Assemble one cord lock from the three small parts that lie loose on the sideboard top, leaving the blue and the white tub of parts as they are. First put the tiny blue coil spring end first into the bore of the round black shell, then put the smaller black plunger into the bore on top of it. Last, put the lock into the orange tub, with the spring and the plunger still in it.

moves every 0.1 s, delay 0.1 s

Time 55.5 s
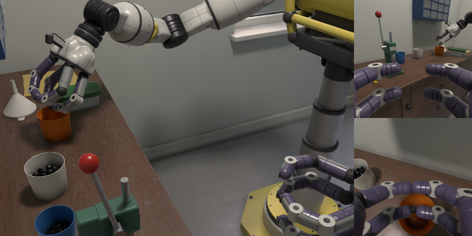C532 R397635481449568448429501570000t529487710i529509710m471519710r471483710e494622619 L553630379403507522522500598050t529538712i529462712m471462712r471537712e747585363

hold
R500501500i500498499
hold
hold
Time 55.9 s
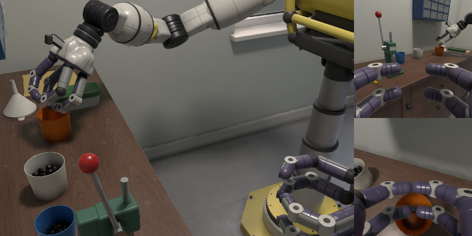C532 R396636482448568448429500571000t529487710i529509710m471519710r471483710e494623620 L553630379403507522522500598050t529538712i529462712m471462712r471537712e746585363

hold
R501504500500501500500
R500507500
R500509500
R500506500t500501500
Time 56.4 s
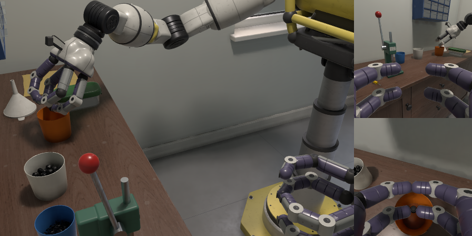C532 R396637482448568449430500571000t529487710i529509710m471519710r471483710e495623620 L553630379403507522522500598050t529538712i529462712m471462712r471537712e747585363

Rt500498500i500503499m500499499r500500499
R500500500t500492501i500511500m500504500r500495500
Rt500489500i500515500m500506500r500492500
Rt500491500i500512501m500506500r500493500
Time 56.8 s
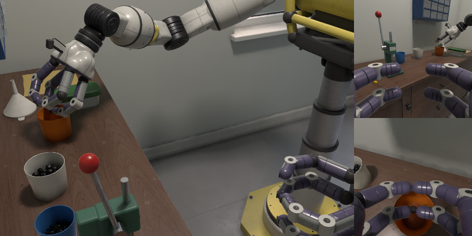C532 R396639482448568448430500571003t529484710i529513709m471519710r471482710e495624620 L553630379403507522522500598050t529538712i529462712m471462712r471537712e747585363

hold
hold
hold
hold
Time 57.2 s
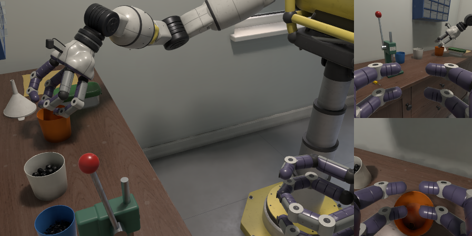C532 R396639482448568448430500571024t529475710i529525710m471525710r471475710e495624620 L553630379403507522522500598050t529538712i529462712m471462712r471537712e747585363

hold
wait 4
R500492500
R500483500t500495500i500506500m500505500r500495500
R503474501t500487504i500517511m500517511r500483511
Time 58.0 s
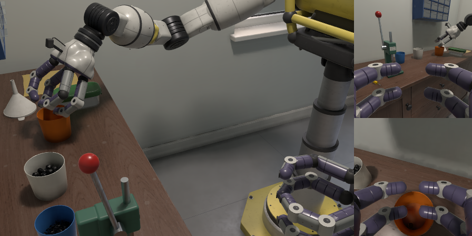C532 R396637482447568448430500571024t529475710i529525710m471525710r471475710e495624620 L553630379403507522522500598050t529538712i529462712m471462712r471537712e747585363

R506472502t500484511i500517512m500516512r500484512e493485500
R510471504t500488511m500512509
R512469506501500499500m500504503r500496503
R516470506t500495505
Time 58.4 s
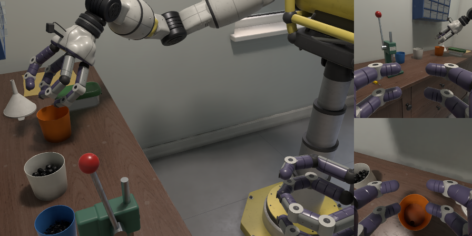C532 R399625483447567448430500572059t529458721i529542722m471542722r471458722e493619620 L553630379403507522522500598050t529538712i529462712m471462712r471537712e747585363

R515474506
R514479506t500499500
R511482506t500505496
R509485504t500503498
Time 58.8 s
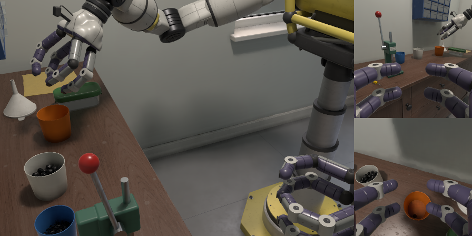C532 R405615486447568449430500572062t529455724i529542722m471543722r471457723e492617622 L553630379403507522522500598050t529538712i529462712m471462712r471537712e747585363

R507489503
R503495501
R501499501
hold
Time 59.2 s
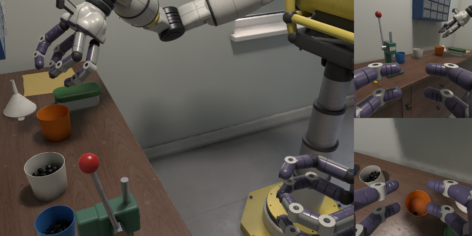C532 R408611487448568449430500571059t529457723i529542722m471543722r471457723e491615622 L553630379403507522522500598050t529538712i529462712m471462712r471537712e747585363

R500500500
hold
hold
hold
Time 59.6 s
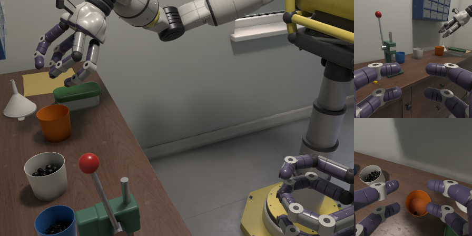C532 R408611487448568449430500571059t529457723i529542722m471543722r471457723e491615622 L553630379403507522522500598050t529538712i529462712m471462712r471537712e747585363

hold
hold
hold
hold
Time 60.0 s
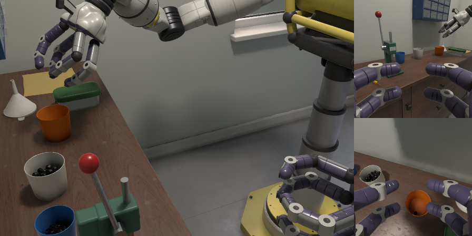C532 R408611487448568449430500571059t529457723i529542722m471543722r471457723e491615622 L553630379403507522522500598050t529538712i529462712m471462712r471537712e747585363

done
